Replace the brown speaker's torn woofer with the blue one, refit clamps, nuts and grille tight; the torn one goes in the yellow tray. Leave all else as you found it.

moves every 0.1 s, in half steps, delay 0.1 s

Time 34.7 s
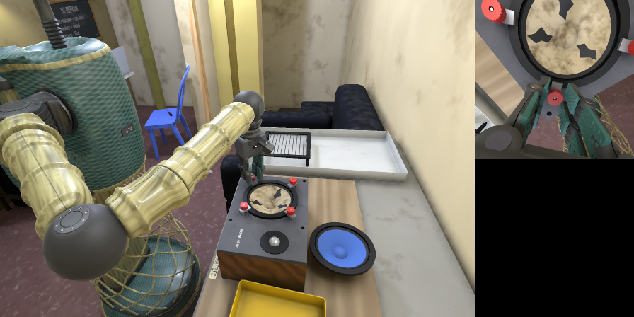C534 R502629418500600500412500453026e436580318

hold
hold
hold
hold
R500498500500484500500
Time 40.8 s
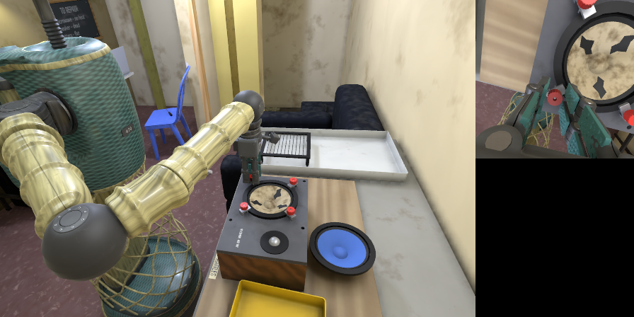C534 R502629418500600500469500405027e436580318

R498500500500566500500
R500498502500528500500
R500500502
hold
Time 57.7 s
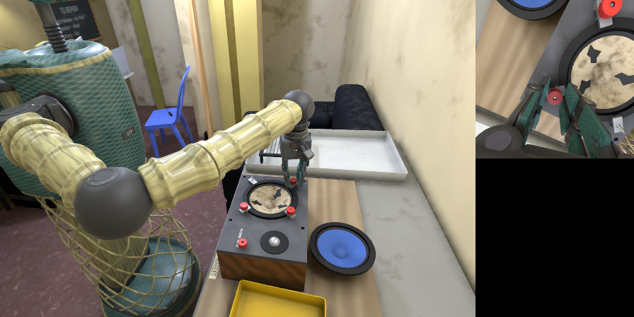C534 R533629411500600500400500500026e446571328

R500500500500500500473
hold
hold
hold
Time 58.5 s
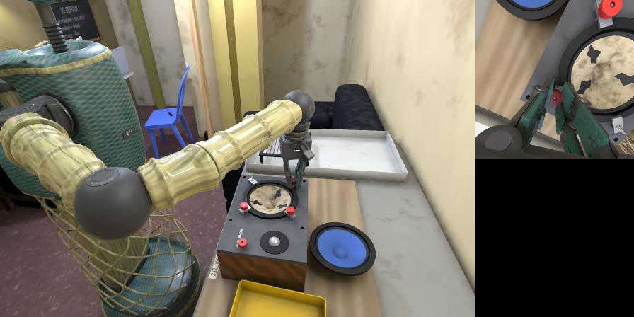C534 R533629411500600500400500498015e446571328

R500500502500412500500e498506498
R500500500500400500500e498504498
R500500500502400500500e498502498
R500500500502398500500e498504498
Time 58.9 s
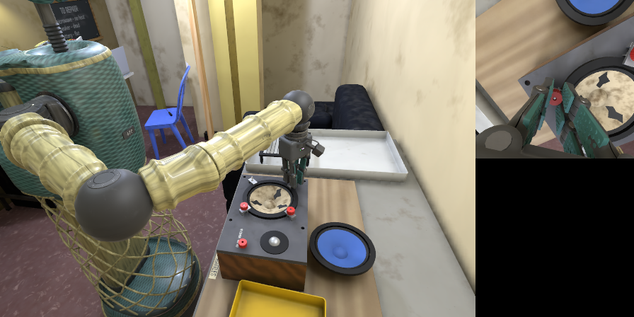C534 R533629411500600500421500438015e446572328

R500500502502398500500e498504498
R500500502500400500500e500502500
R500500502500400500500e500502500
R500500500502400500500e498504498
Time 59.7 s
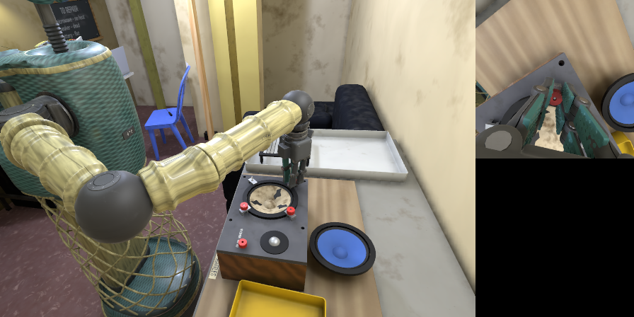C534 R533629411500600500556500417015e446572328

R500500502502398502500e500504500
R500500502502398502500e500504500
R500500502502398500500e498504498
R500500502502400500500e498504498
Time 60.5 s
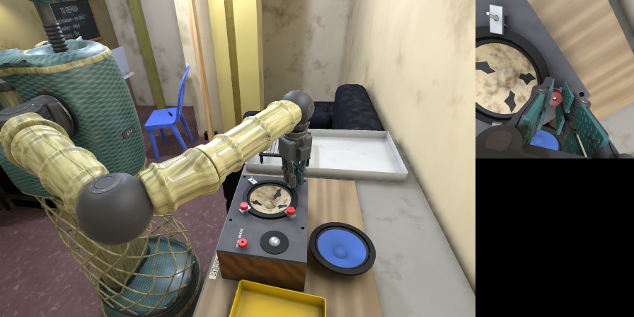C534 R533629411500600500580500560015e446574328

R500500500500400500500e500502500
R500500500500400500500e498502498
R500500500500398500500e500502500
R500500500502398502500e500502500
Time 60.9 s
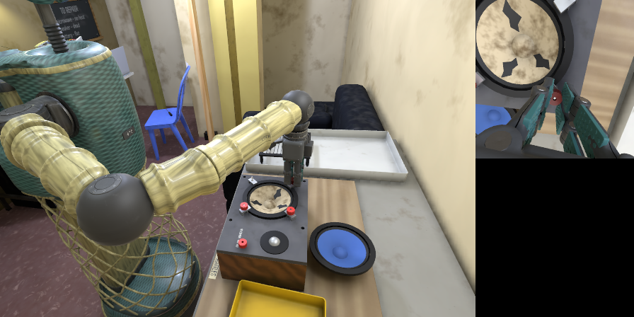C534 R533629411500600500527500596015e446574328

R500500502502406502500e502502502
R500500502500442500500
R500500502500478500500
hold
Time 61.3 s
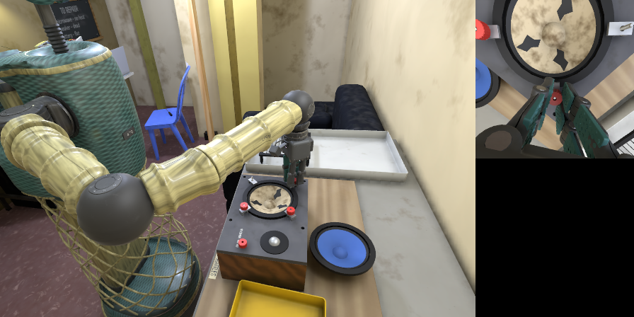C534 R533629411500600500473500596015e446574328

hold
R500500500500516500511
R500500500500536500500e498502498
R500500500500564500500e498506498
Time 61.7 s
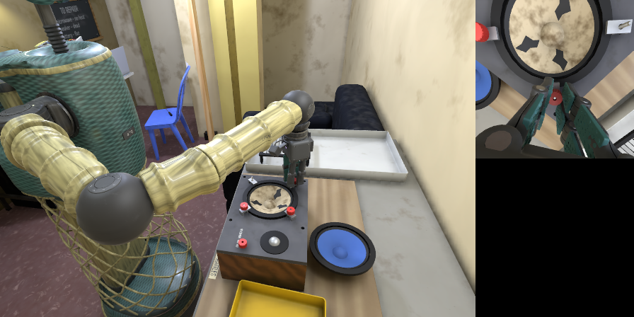C534 R533629411500600500481500598023e446573328

R500500500500588500500e500500500
R500498500500598500500e500498500
R500496502500602500500e500498500
R498498502498602500500e500500500
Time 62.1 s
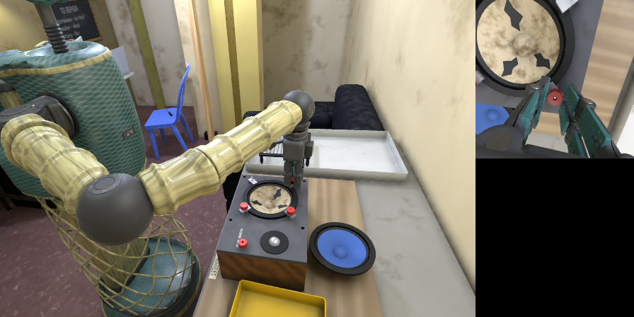C534 R533629411500600501552500585026e446574328

R498500500498600500500
R500500500500600500500e500496500
R500500500500602500500e500502500
R500502502500602500500e500504500
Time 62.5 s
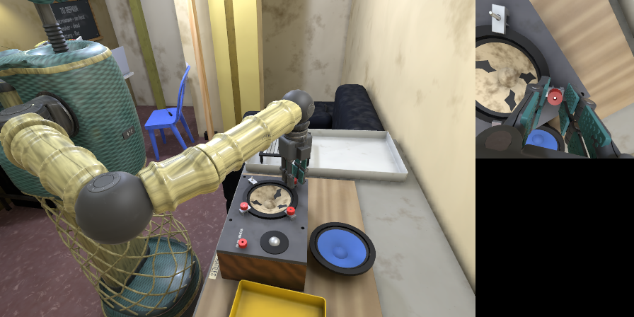C534 R533629411500600500593500536026e446573328

R500500502500600500500e500498500
R500498502500600500500e500498500
R500498500498600500500e502498502
R500500500500602500500e500498500
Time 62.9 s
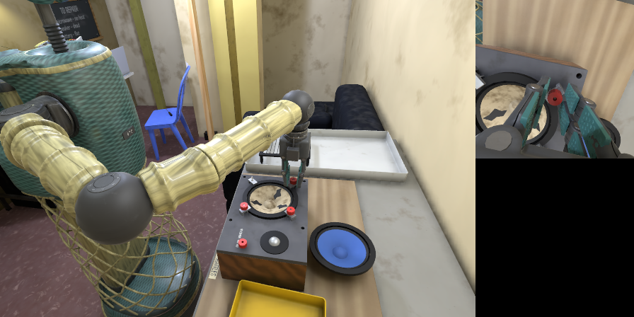C534 R533629411500600500593500462026e446573328

R500500500500602500500e500496500
R500500500500602500500e500498500
R500500502500600500500e500500500
R500500502500600500500e500500500
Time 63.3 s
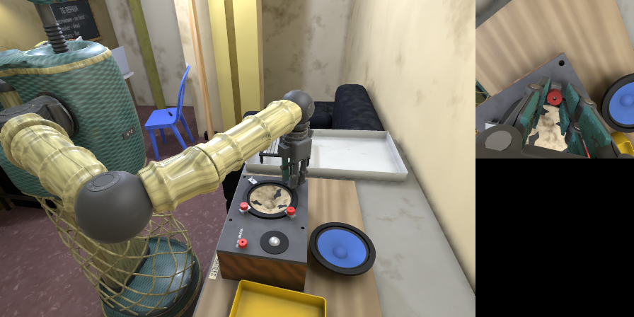C534 R533629411500600500532500405026e446573328

R500500500500600500500e500498500
R498500500500600500500e500496500
R498498500500602500500e500496500
R500498502500600500500e500500500
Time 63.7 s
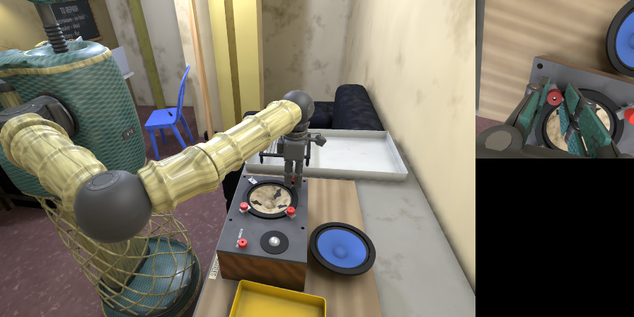C534 R533629411500600500468500405026e446572328

R500500502500602502500e502500502
R500500500500602502500e502496502
R500500500498598500500e502498502
R500500500498566500500
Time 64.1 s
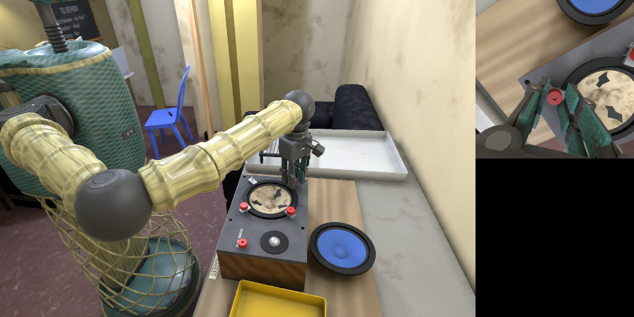C534 R533629411499600500411500454026e446572328

R500500502500526500500
hold
hold
R500500500500500500473
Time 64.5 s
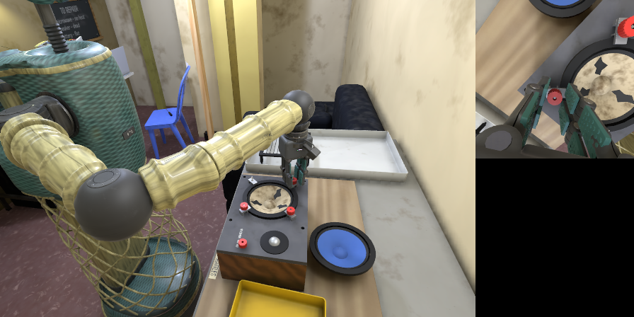C534 R533629411500600500404500473026e446571328

hold
hold
hold
R500498500500498500500
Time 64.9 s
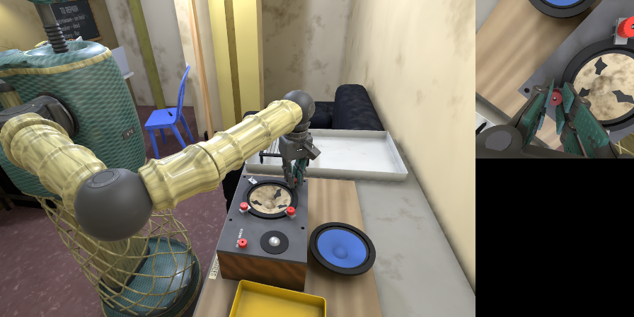C534 R533629411500600500404500473015e446571328

R500498500500466500500
R500498500500426500500e498504498
R500498500500404500500
R500498500500400500500e498506498
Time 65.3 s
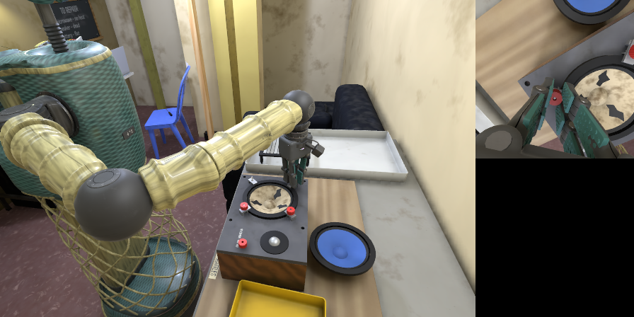C534 R533629411500600500419500441015e446571328

R500498500502400500500
R500498500502398500500e498504498
R500498500500400500500e498508498
R500498500500400500500
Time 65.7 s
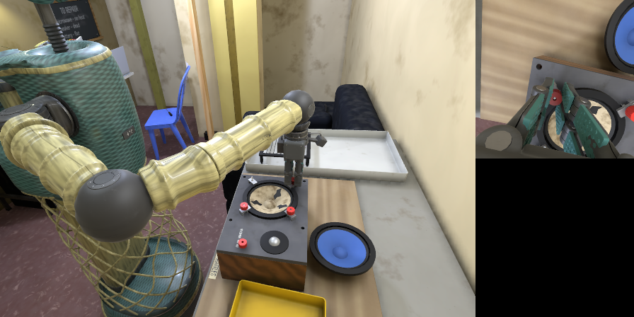C534 R533629411500600500482500402015e446572328

R500498500502400500500e498500498
R500498500502398500500e498504498
R500498500502398500500e498504498
R500498500502400500500e498502498
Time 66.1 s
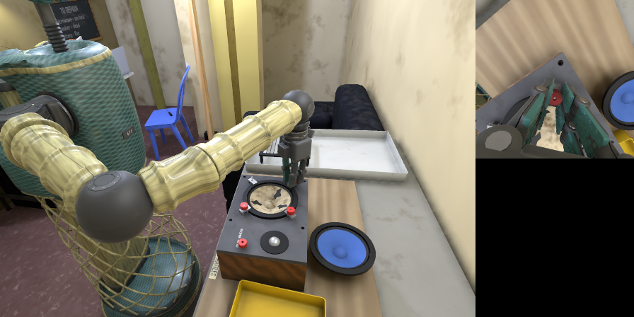C534 R533629411500600500554500416015e446573328

R500498500502400500500e498504498
R500498500500398500500e500500500
R500498500500398500500e500500500
R500498500500400500500e498504498
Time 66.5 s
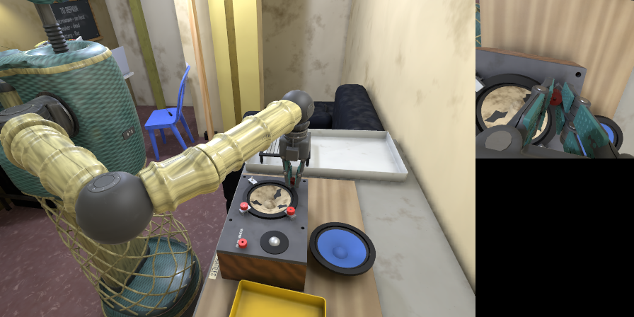C534 R533629411500600500597500476015e446573328

R500498500500398500500e498504498
R500498500500398502500e502502502
R500498500500398502500
R500498500500400502500e502500502
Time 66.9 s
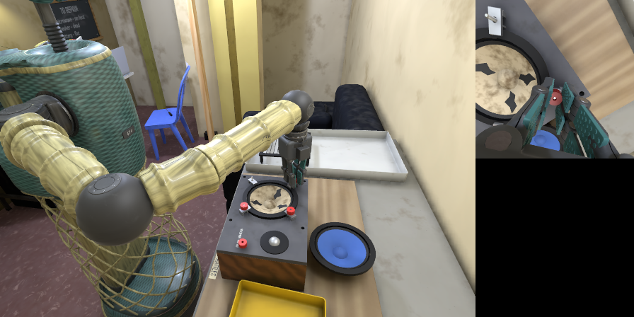C534 R533629411500600500587500549015e446574328

R500498500500398502500e502506502
R500498500500400502500
R500498500500398500500e498500498
R500498500500398500500e498504498
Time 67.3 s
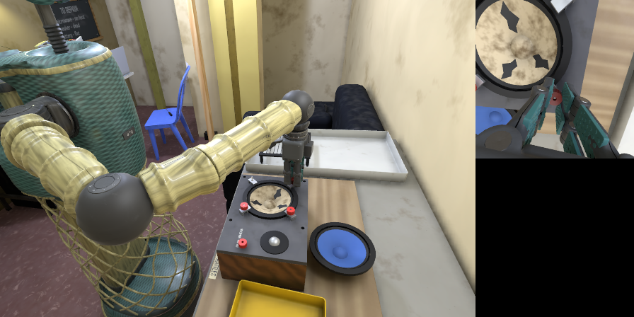C534 R533629411500600500530500595015e446573328

R500498500500400502500e502502502
R500498500500398500500e500502500
R500498500500418500500
R500498500500458500500
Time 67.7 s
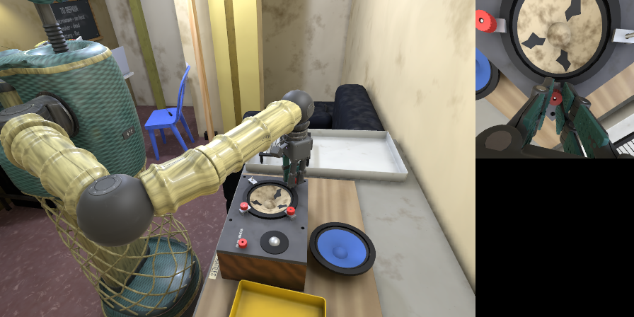C534 R533629411500600500458500591015e446574328

R500498500500488500500
hold
hold
R500498500500516502511e502504498
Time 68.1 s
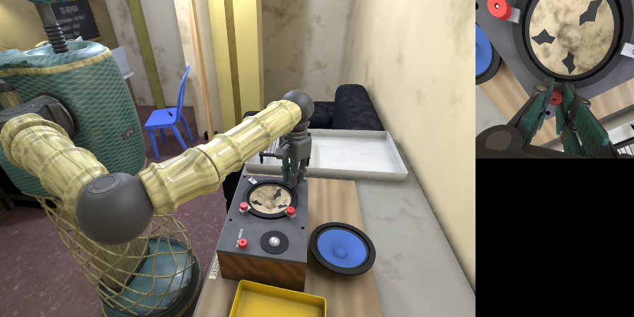C534 R533629411500600500448500585015e446574328

R500498500500536500500
R500498502500564500500e500502500
R498500502500588500500
R500502502500598500500e500502500
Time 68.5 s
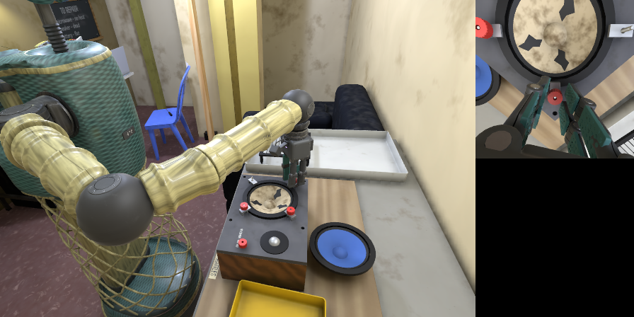C534 R533629411500600500481500598026e446574328

R500500500500600500500e500502500
R500500500500602500500e500500500
R500498500500602500500e500496500
R498500502500600500500e498500498
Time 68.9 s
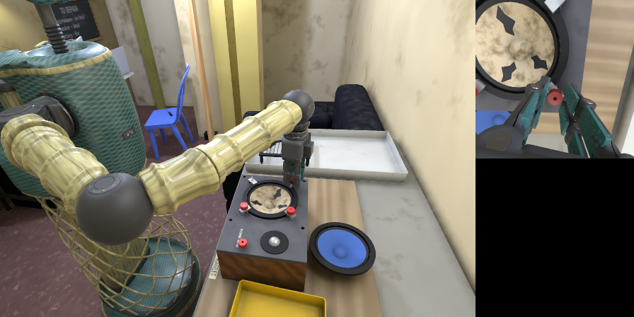C534 R533629411500600500553500585026e446574328

R500500502500600500500e500500500
R500500500500600500500e500498500
R500500500500600500500e500498500
R500498500498600500500e502498502
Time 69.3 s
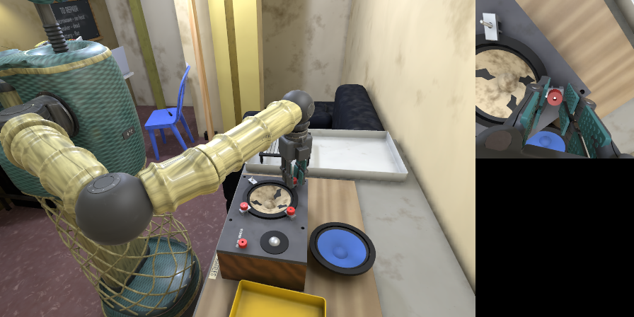C534 R533629411500600500597500526026e446573328

R500498502498602500500e502500502
R500500502500602500500
R500500500500600500500e500496500
R500498500500602500500e500500500
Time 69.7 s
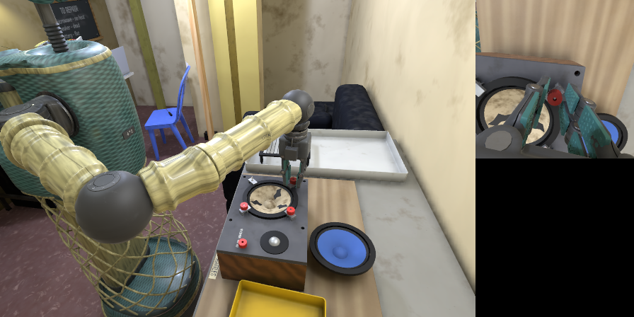C534 R533629411500600500583500444026e446572328

R498500502500602500500e500500500
R500500500500600500500e500498500
R500500500500600500500e500498500
R500500500500600500500e500498500
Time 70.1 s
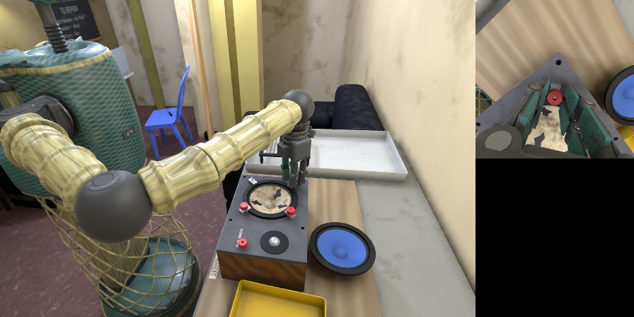C534 R533629411500600500531500405026e446572328

R500500502500602500500e500500500
R500500502500602500500e500500500
R500500502500602500500e500500500
R500500500500600500500e500498500
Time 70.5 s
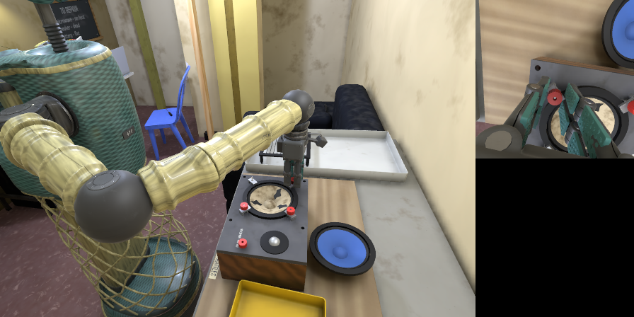C534 R533629411500600500457500410026e446572328

R500500500500598500500e500498500
R500498500500568500500
hold
R498500502500504500500
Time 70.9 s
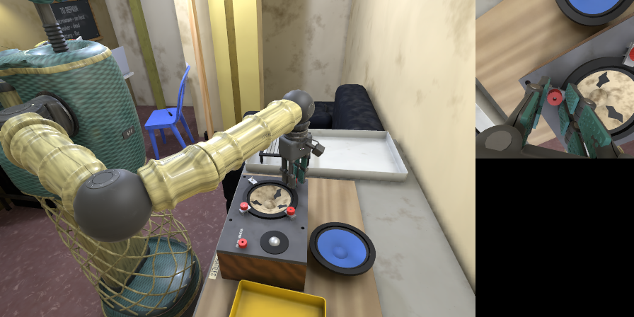C534 R533629411500600500415500448026e446571328

hold
R500500500500500500473
hold
hold
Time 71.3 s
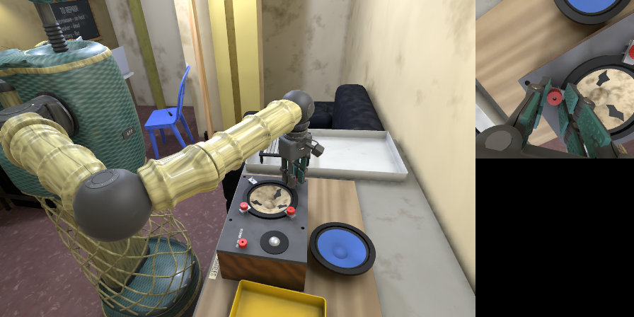C534 R533629411500600500414500448016e446571328

hold
R500498500500498500500
R500498500500484500500
R500498500500466500500e500502500
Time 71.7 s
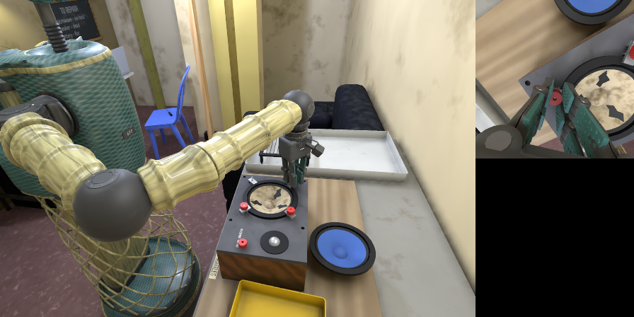C534 R533629411500600500415500447015e446571328

R500498500500438500500e500506500
R500498500500414500500e500504500
R500498500500402500500e500500500
R500498500500400500500e500502500
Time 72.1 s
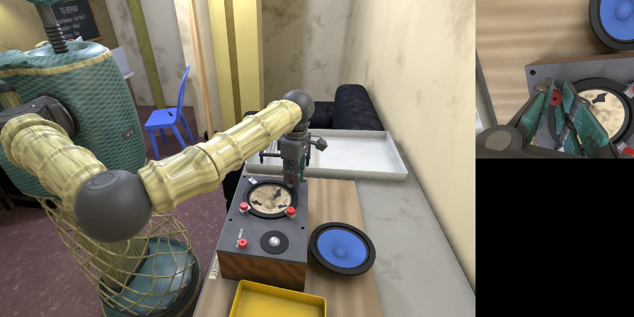C534 R533629411500600500452500412015e446572328

R500496500500398500500e500502500
R500496500500400500500e500502500
R500496500500400500500e500500500
R500496500500398500500e500500500
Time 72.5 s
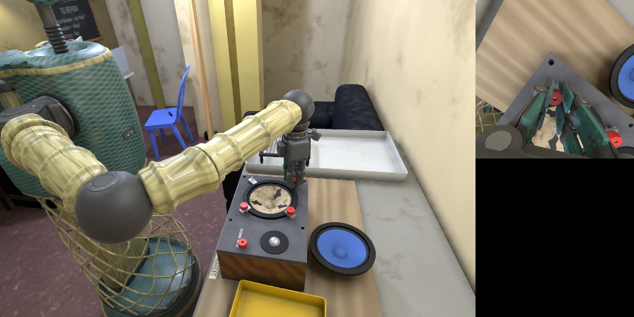C534 R533629411500600500525500403015e446573328

R500496500500398500500e500500500
R500496500500400502500e502500502
R500496500500400502500e502500502
R500496500500398500500e500498500
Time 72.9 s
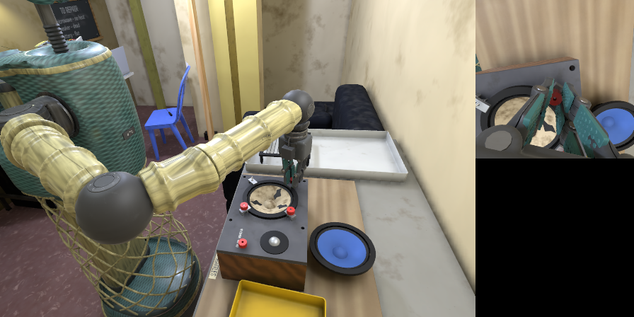C534 R533629411500600500585500447015e446573328

R500496500500398500500e500500500
R500494500500398500500e500500500
R500494500500400500500e500500500
R500494500500398502500e502500502
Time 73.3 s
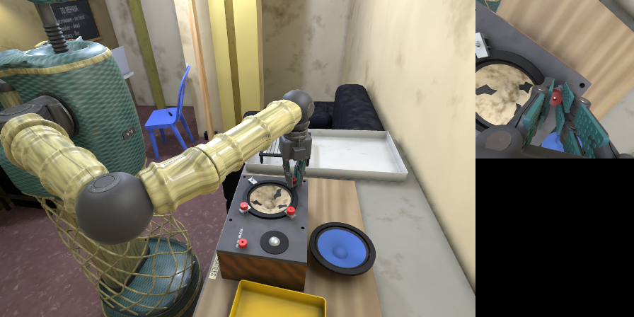C534 R533629411500600500598500520015e446573328

R500494500500400502500e502500502
R500494500500400502500e502500502
R500494500500400500500
R500494500500398500500e500496500
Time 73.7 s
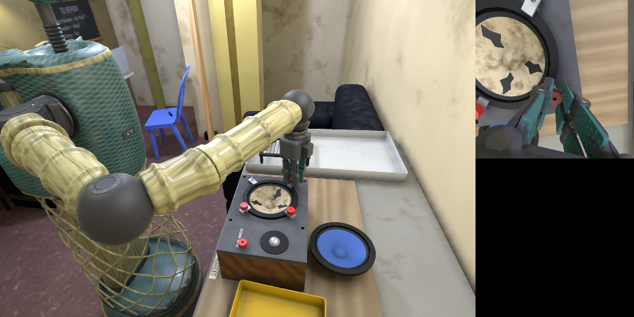C534 R533629411500600500558500582015e446574328

R500494500500400502500e502504502
R500494500500400502500e502504502
R498494502500398500500e500498500
R498500502502398500500e498502498
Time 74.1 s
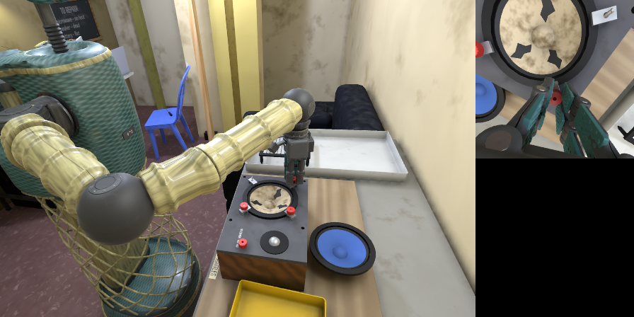C534 R533628411500600500486500599015e446574328

R500500500502426500500
R500500500500466500500
hold
hold
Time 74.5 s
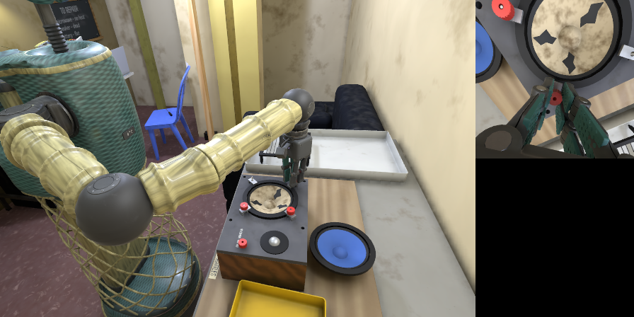C534 R533628411500600500446500584015e446573328

R500496500
R498480498500506500500
R493464491500520500500e494488494
R472464470500552500500e472490470
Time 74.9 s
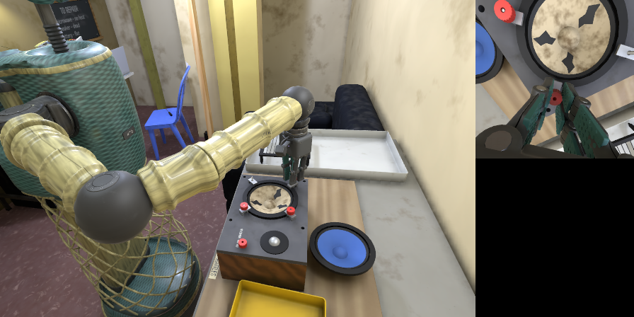C534 R533625411500600500449500586015e446572328

R452480446500582500500e454494450
R441492431500598502500e436496437
R439496429500602502500e436494441
R439502433500602502500e434502443
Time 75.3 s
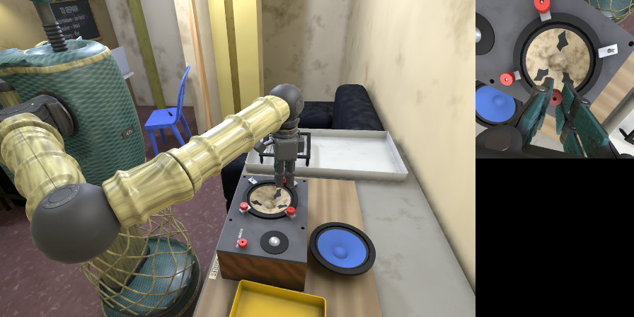C534 R521621397500600500517500599015e433571315

R441498433500604500500e430494445
R441500431500604500500e430496449
R439502431500604502500e429500453
R441502431500604502500e427500455
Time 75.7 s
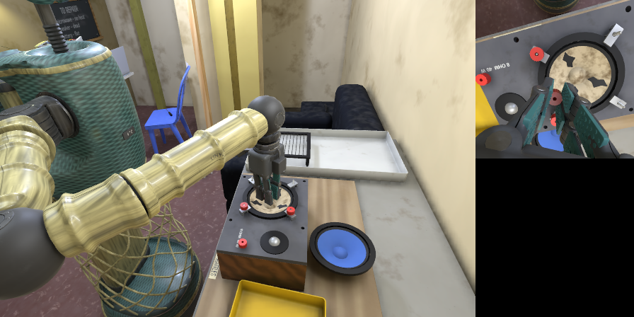C534 R508621382501600500581499559015e417570303

R441512433500602502500e427504459
R448524440500598500500e432508465
R457536453500590500500e440514470
R476542472500558502500e467518484
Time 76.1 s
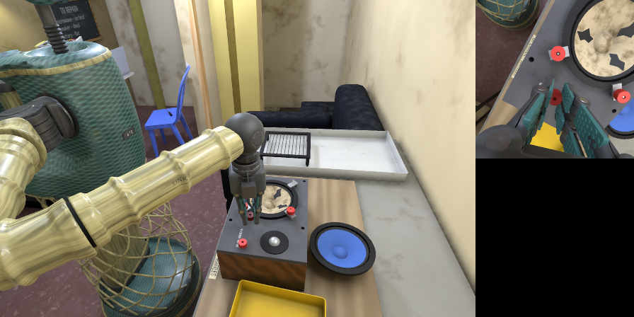C534 R498625370501600500600499498015e405571296

R493540491498526502500
R500532502
R502512502
hold
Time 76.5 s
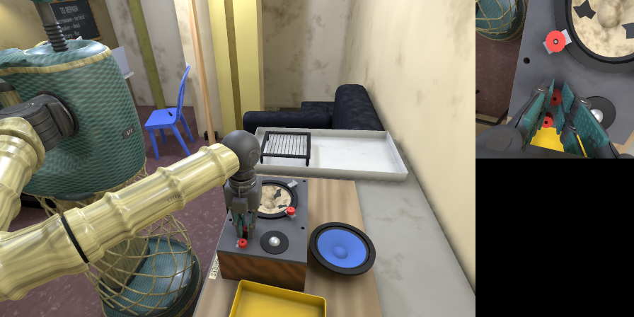C534 R496633368500600500598500479015e401574294

R498500502
R500500502
hold
R500500502500500500514
hold
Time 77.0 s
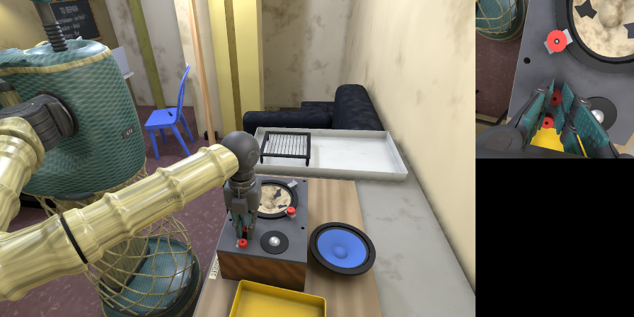C534 R496633368500600500598500479015e401574294

hold
hold
R500496500
R500478500
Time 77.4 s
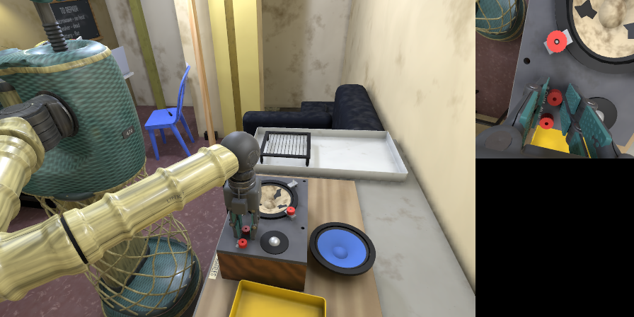C534 R496633368500600500598500479030e401574294

R502460502500506500500
R506456504500536500500e508486505
R512464507500568500500e510488505
R521474510500590500500e519490509
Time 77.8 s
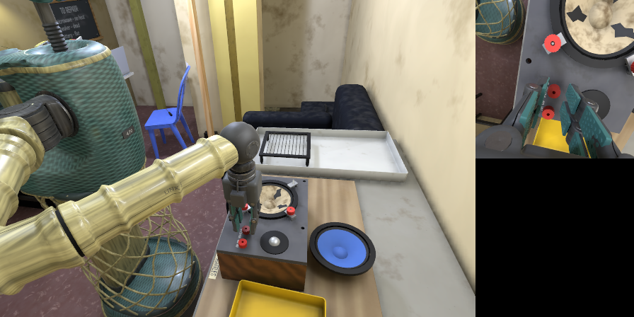C534 R496626368500600500595500468029e401571295

R531482512500600500500e529492514
R533490514500604500500e535494519
R533492514498604500500e531490516
R533496514498604500500e531494516
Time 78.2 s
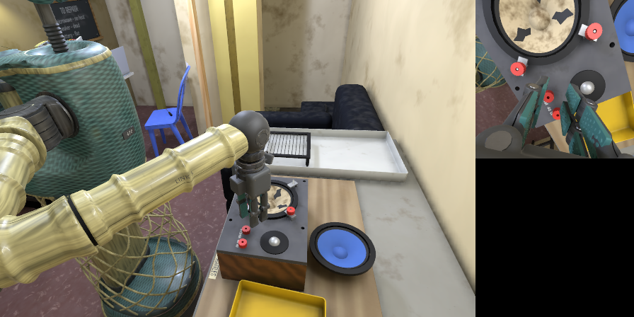C534 R503622371500600500542500409029e408569298

R535496515500604500500e533492518
R535498515500604500500e531492518
R535498513500604500500e527494516
R535498515498604498500e529494518
